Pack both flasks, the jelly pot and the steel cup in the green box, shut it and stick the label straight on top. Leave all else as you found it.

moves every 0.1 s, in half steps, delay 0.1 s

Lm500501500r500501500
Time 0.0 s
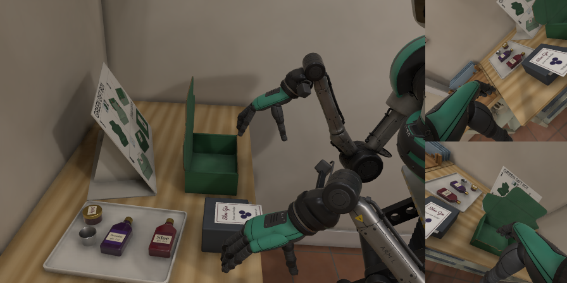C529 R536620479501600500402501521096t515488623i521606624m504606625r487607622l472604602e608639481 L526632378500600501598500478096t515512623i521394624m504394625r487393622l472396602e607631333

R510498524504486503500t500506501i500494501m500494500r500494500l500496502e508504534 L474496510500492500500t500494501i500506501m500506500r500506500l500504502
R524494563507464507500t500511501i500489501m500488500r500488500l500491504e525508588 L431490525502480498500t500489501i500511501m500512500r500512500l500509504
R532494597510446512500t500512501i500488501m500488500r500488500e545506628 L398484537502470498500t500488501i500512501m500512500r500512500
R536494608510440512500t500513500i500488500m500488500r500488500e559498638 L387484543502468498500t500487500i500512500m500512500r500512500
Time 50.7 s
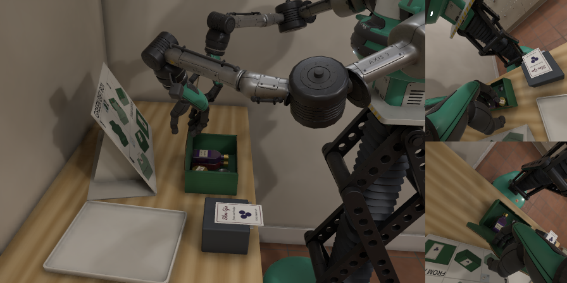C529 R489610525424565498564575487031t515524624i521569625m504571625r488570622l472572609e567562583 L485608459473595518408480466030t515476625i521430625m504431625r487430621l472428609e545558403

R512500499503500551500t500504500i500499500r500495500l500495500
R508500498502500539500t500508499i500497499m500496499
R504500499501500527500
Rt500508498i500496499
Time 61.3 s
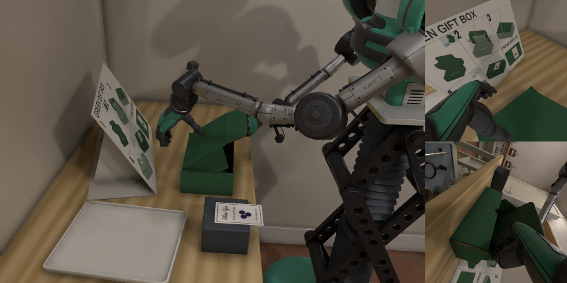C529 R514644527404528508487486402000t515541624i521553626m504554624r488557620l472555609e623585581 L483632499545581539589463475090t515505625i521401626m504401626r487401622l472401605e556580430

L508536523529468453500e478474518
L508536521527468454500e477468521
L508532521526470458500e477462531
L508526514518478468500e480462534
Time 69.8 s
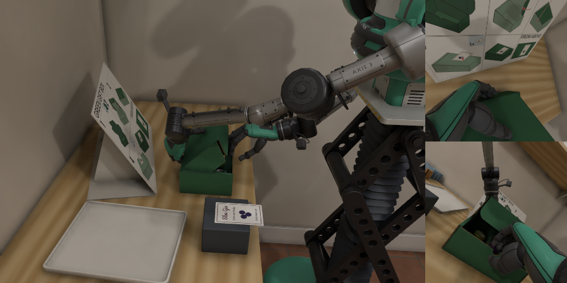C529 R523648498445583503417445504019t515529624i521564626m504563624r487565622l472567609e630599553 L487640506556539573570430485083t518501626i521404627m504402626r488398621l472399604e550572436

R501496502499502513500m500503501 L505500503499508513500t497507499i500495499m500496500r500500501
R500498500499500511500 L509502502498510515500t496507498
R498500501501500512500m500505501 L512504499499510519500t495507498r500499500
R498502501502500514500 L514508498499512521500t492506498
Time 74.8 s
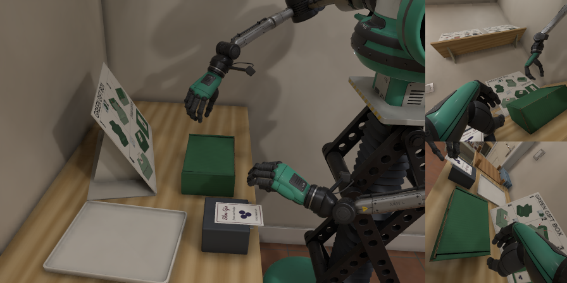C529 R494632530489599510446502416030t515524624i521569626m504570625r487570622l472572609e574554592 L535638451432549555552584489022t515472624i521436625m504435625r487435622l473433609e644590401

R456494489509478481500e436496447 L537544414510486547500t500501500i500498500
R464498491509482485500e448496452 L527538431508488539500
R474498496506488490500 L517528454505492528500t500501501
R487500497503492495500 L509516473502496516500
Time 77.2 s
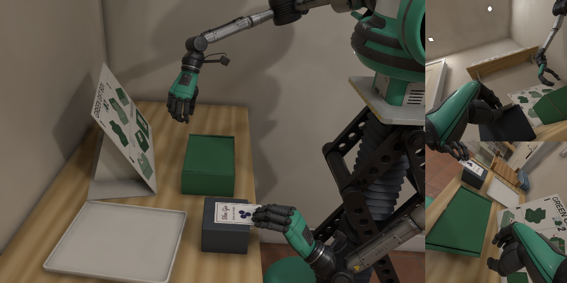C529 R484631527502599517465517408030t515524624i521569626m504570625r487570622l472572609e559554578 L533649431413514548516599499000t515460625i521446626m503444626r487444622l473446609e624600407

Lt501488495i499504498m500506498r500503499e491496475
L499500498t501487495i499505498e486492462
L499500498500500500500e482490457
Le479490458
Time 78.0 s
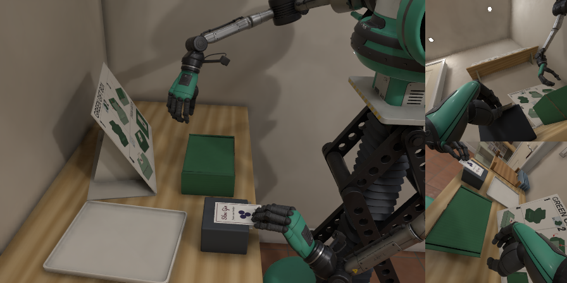C529 R484631527502599517465517408030t515524624i521569626m504570625r487570622l472572609e559554578 L533649431413514548516599499000t515458624i520447625m503446626r487445622l473449610e618597395

Le466488472
Le464490474
Le463490479
L498498501500500500500e466490480
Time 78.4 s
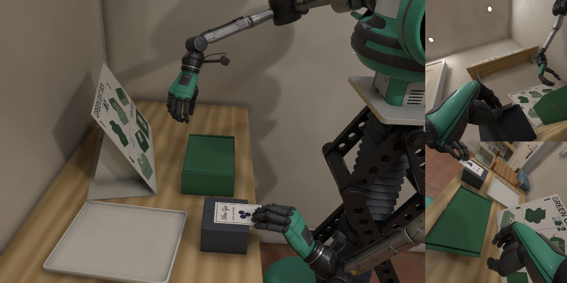C529 R484631527502598517465517408030t515524624i521569626m504570625r487570622l472572609e559554578 L533649431413514547516599499000t515458624i520447625m504446626r487445622l473449610e611594389

L498490501e480488480
L496478501e496486476
L492464502
L490452501
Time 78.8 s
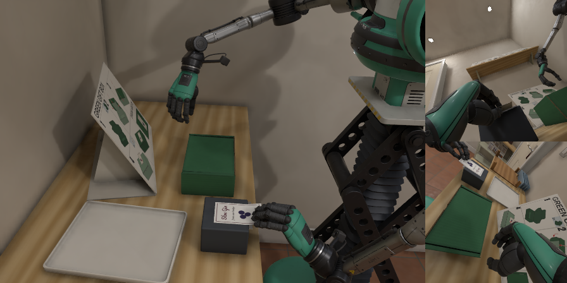C529 R484631527502598517465517408030t515524624i521569626m504570625r487570622l472572609e559554578 L533647431413514547516599499000t515458624i521446625m504447626r488447622l473449610e607592384

L484436502
L479426506
L477430521
L475442538500500500500
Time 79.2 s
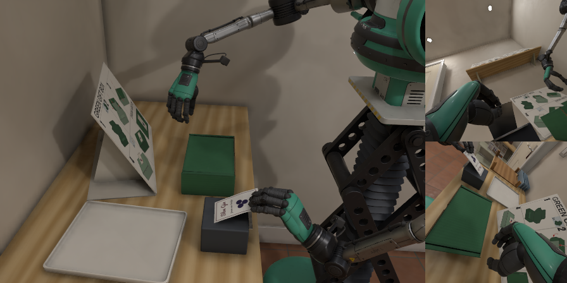C529 R484631527502598517465517408030t515524624i521569626m504570625r487570622l472572609e559554578 L529635432413515547516599499000t515457624i521446625m504447625r488448621l473449610e609585376

L474460565501500498500
L474478588501500496500
L476492606501500496500e486536541
L476498614498500494500e483540552
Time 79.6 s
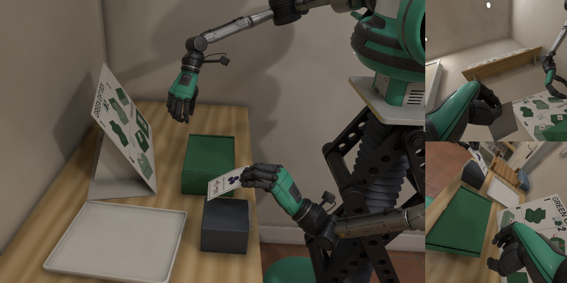C529 R484631527502598517465517408030t515524624i521569626m504570625r487570622l472572609e559554578 L524627443413516547518598499000t515457624i521446625m504447625r488448621l473449610e609585376

L477500616498500494500e483542560
L477498618500500494500e485540568
L477500616500500494500
L477500616498500494500
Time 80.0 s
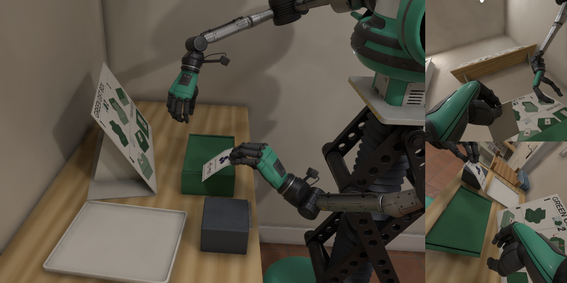C529 R484631527502598517465517408030t515524624i521569626m504570625r487570622l472572609e559554579 L518626466414519547521598499000t515457624i521446625m504447625r488448621l473449610e605594388

L478500613498500494500t501491497i500506498m500503499
L479500609498500494500
L481500594500500494500
L485500576
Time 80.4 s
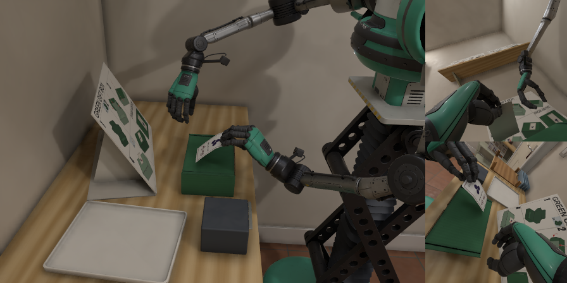C529 R484631527502598517465517408030t515524624i521569626m504570625r487570622l472572609e559554578 L513626489414523547525597499000t516457624i521446625m504447626r488448621l473449610e601600405

L489500553499500496500
L494500531
L497498513
hold
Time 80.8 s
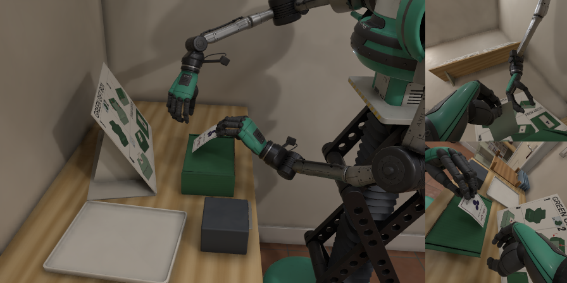C529 R484631527502599517465517408030t515524624i521569626m504570625r487570622l472572609e559554578 L511626501415525547527596499000t516457624i521446625m504447626r488448621l473449610e599602415

hold
hold
R505500488497496497500
R512500474491492496500 L499502498
R517500456484486494500 L496512499500502500500
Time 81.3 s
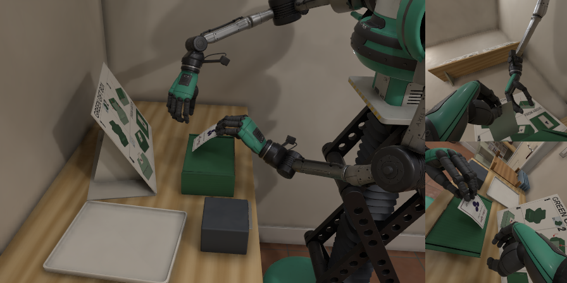C529 R484631527503599516466516407030t515524624i521569626m504570625r487570622l472572609e559554578 L511626502415525547528596499000t516457624i521446625m504447626r488448621l473449610e599602415

R522502444481484491500 L493522498m501504498
R523506438481482491500 L496528499502502499500
R520508441481484493500 L502532499
R517514448486488493500 L508532500
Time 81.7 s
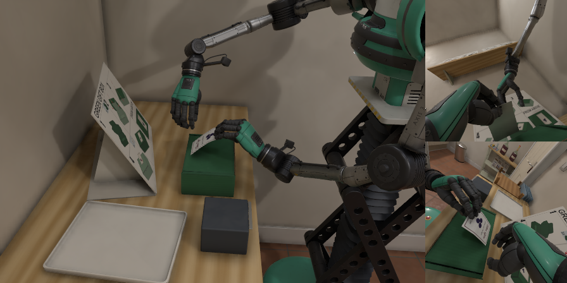C529 R488631516507600505477507403030t515524624i521569626m504570625r487570622l472572609e558558575 L510630502416525548528596499000t516457624i521446625m504447626r488448621l473449610e597602416

R513520455491494496500 L513530501e492500510
R509528463 L514530498
R504532468498498501500 L512528499
R502532477 L510524499
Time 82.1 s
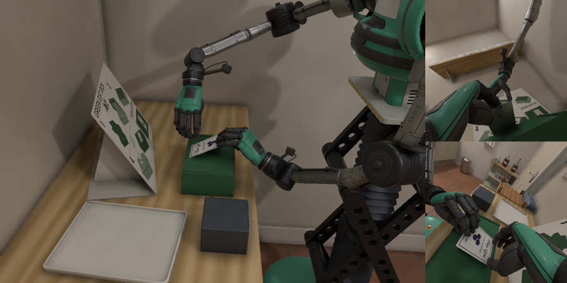C529 R491635506510599498482500402030t515524624i521569626m504570625r487570622l472572609e557562570 L512637502416525548528596499000t516457624i521446625m504447626r488448621l473449610e595602419

R502532483 L506518500t500494498i500505498
R500532492 L504510499t500498499i500502499m500501499
R501532498 Lt500501500i500499500m500499500r500499500l500499500
R502526499 Lt500501500i500498500m500498500r500498500l500498500
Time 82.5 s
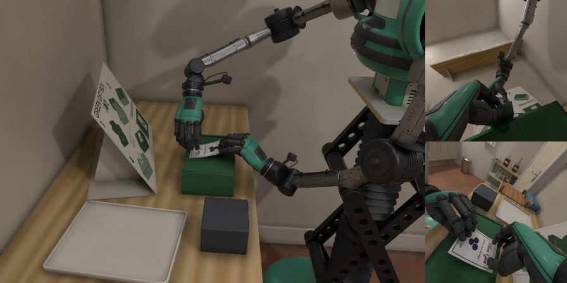C529 R492642503510599498483500401030t515524624i521569626m504570625r487570622l472572609e556565565 L513641502416525548528596499000t516458624i521446625m504447626r488448621l473449610e595602421

R500518500 Lt500502500i500498500m500498500r500497500l500497500
R500510500 L500498500500500494500t500503500i500497500m500497500r500497500l500497500
L498498501503500487500t500507500i500494500m500494500r500494500l500494500
L496498499505500474500t500511500i500493500m500492500r500491500l500490500
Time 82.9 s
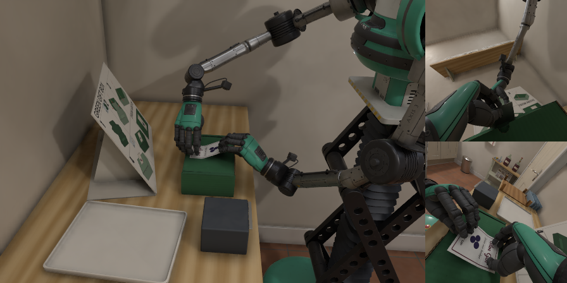C529 R492646502510599498483500401030t515524625i521569626m504569625r487570622l472572609e556567563 L513640502416526548529596499002t515460624i521443625m504445626r488445621l473447609e595602421

L495498497507500463500t500511500i500496500l500492500
Rm500501501 L495496497509500456500t499509500l500493500
L494496500509498454500l500496500
L494496500509498454500
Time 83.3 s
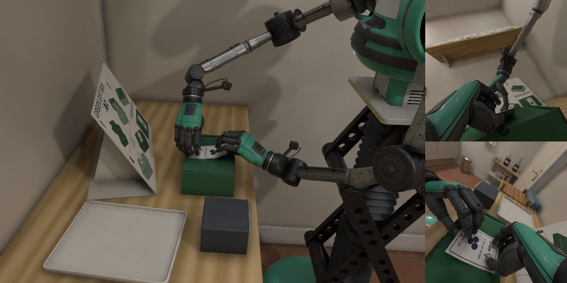C529 R492646502510600498483500401030t515524624i521569626m504569624r487570622l472572609e556567563 L513641501424542550550586504020t515472624i521437625m504437626r488437621l473437609e601603416

Rm500502502 L496496499508500459500e541500499
L496498499507500463500t500499500
L496498499507500465500t500498500e538500517
L498500499507500465500t501498500i500499500e534502520
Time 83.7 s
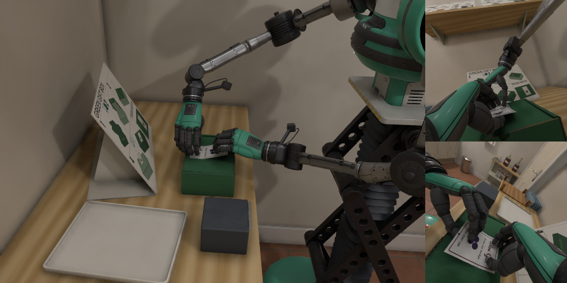C529 R492645502510600498483500401030t515524624i521569626m504568625r487570622l472572609e556567563 L512641501439559552573568509022t514474624i521437625m504437626r488436621l473434609e610603416

L496498499506500467500t501498500e518502512
Rm500503502 L495498497506500467500t501498500e494500493
L496498499506500467500
L498500499506500467500
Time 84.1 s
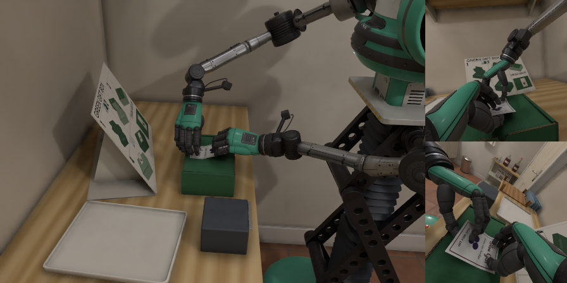C529 R492645502509600498483499401030t515524624i521569626m504568625r487570622l472572609e556567563 L511641501454569556587549512019t515471624i521436625m504437626r488436621l473434609e613603418

Rm500503501 L499502498506500467500
L506502498505500472500t500500501
Rm500504501 L512500499503500479500r500500501
L520498499501500487500
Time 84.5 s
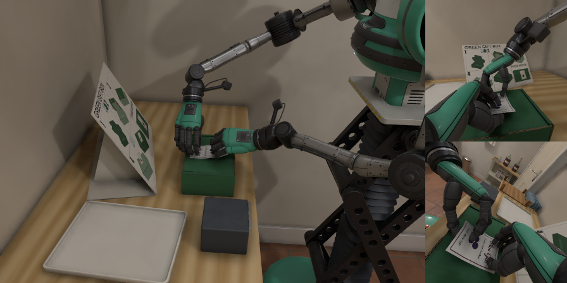C529 R492645502510600498483500401029t515524624i521569626m504568625r487570622l472572609e556567563 L512641501469574559595529513018t515469624i521436625m504436626r488436621l473434609e605602411

L518494499
Rm500504502 L512498499
hold
L500500500
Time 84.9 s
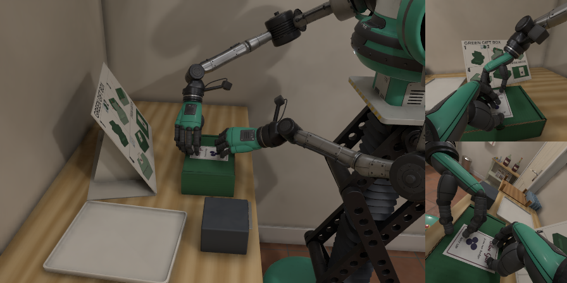C529 R492645502509600498483500401030t515524624i521569626m504569625r487570622l472572609e556567563 L516641501473576560596523513018t515470625i521436625m504436626r488436622l473434609e605602409

hold
hold
R501506502 L512494499
Rm499505502 L523488492t500502499i500498500m500498499r500498500l500498500
R500508500 L529480468t500508499i500493500m500493499r500492500l500492500e529492468
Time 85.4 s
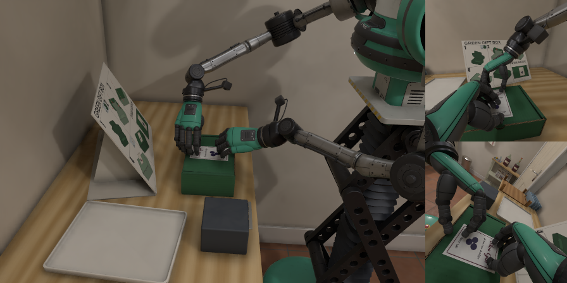C529 R492645502510600498483499401030t515524624i521569626m504569625r487570622l472572609e556567563 L517640501473576560596523513018t515470625i521436625m504436626r488436622l473434609e606602409

L521476441t500513500i500487501m500487500r500490500l500488500
R506508500 L515476415t500514500i500487500m500487500r500489500l500487500
R515508500e504496514 L507478401r500491500
R527508499502500501500 L501476394
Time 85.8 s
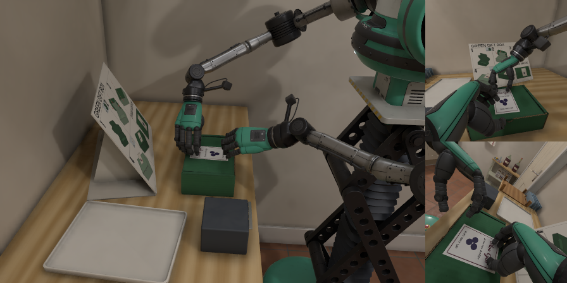C529 R492645502509600498483499401030t515524624i521569626m504569625r487570622l472572609e556567563 L522636491473576560596523514042t515481625i521424626m504425625r488426622l473422610e611599398

R539508498503500503500 L501476396
R545508498501500504500m501504502 L505476408
R548508500501500502500 L504482422e502444429
R548508500502500501500 L502488446e494456448
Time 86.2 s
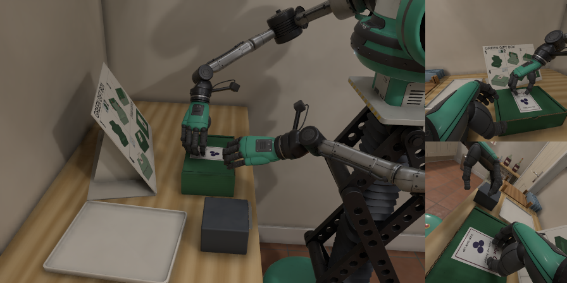C529 R497646502506600498483499402031t515524624i521569626m503571626r487570622l472572609e559566570 L523631470473576560596523514050t515486624i521421625m504421625r488421622l473419610e613588380

R545508498503500503500m501502502 L500492467e491468465
R543508499m501501501 L500496485
R546508500502498501500m501501501
R546508500503498503500m501500501
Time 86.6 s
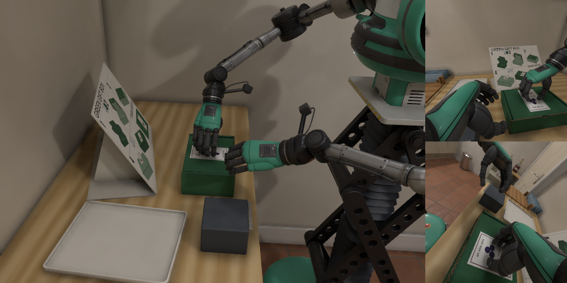C529 R505646502503600499482499402031t515524624i521569626m504572626r487570622l472572609e564565576 L523630462473576560596523514050t515486624i521421625m504421625r488421622l473419610e612581372

R545506498m500500501
R537506498501500502500
R527506499m500500501
R515506500502500499500m500501500
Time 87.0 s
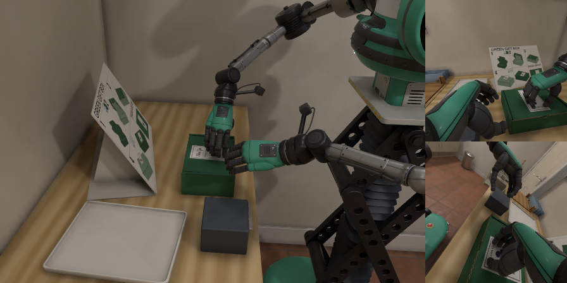C529 R513646501500600499483499402030t515524624i521569626m504570626r487570622l472572609e568565581 L523630462473576560596523514050t515486624i521421625m504421625r488421622l473419610e612581372

Rm500501500
hold
hold
R504492501500502500500t500494500i500505500m500506500r500505500l500505500
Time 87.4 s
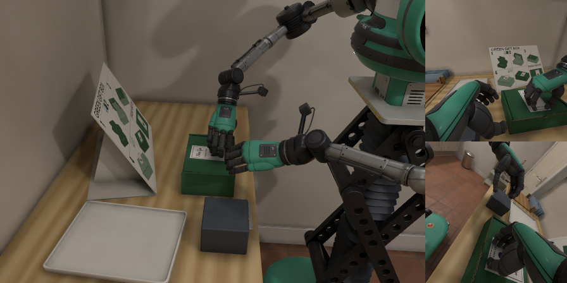C529 R514646501500600500483500402030t515524624i521569626m504570626r487570622l472572609e568565582 L523630462473576560596523514050t515486624i521421625m504421625r488421622l473419610e612581372

R503478503500506500500t500487500i500511500m500513500r500510500l500511500
R498458515501512502500t500485500i500514500m500515500r500513500l500514500e507470525 L500500500
R496446530503516503500t500490500m500509500
R491446558503518503500m500503500
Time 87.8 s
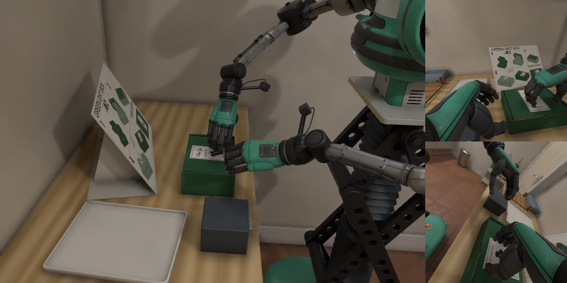C529 R514641503499600500477500403056t515511625i521581626m504584626r487582622l472585609e569562584 L523630462473576560596523514050t515486624i521421625m504421625r488421622l473419610e612581372

R487450582501518504500t500499500
R482452598501518504500
R482454598501518504500
R486458588501516504500
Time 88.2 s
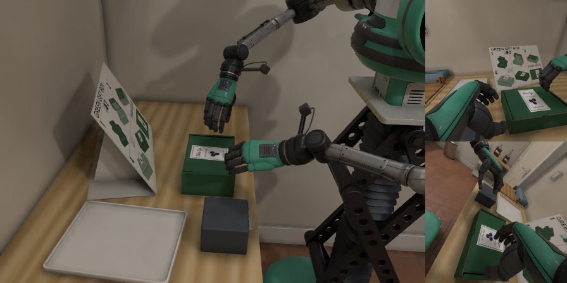C529 R511631520496600502465500406060t515509625i521584626m504585626r487584622l472587609e576554594 L523630462473576560596523514050t515486624i521421625m504421625r488421622l473419610e612581372

R488464573501514504500
R491474552502508501500
R492484533502506499500
hold
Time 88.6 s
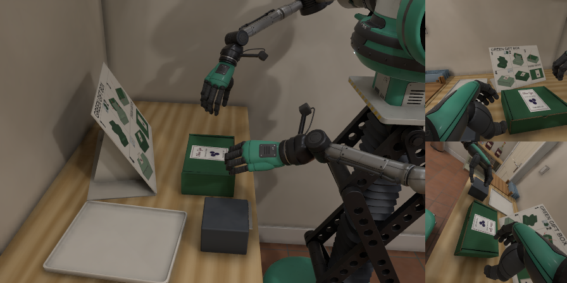C529 R508624533494600503457500410060t515509625i521584626m504585626r487584622l472587609e584549599 L523630462473576560596523514050t515486624i521421625m504421625r488421622l473419610e612581372

hold
R500500500
hold
hold
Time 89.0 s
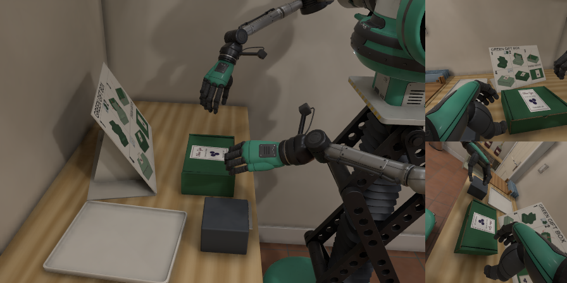C529 R508624534494600503456500410060t515509625i521584626m504585626r487584622l472587609e584548600 L523630462473576560596523514050t515486624i521421625m504421625r488421622l473419610e612581372

hold
hold
hold
hold
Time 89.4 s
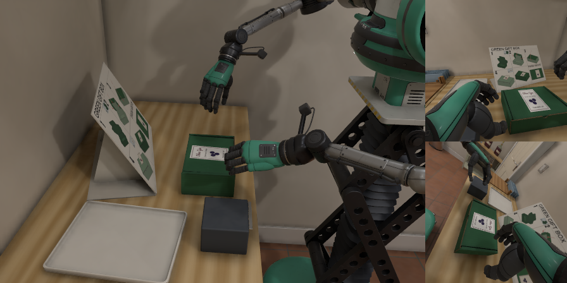C529 R508624534494600503456500410060t515509625i521584626m504585626r487584622l472587609e584548600 L523630462473576560596523514050t515486624i521421625m504421625r488421622l473419610e612581372

done
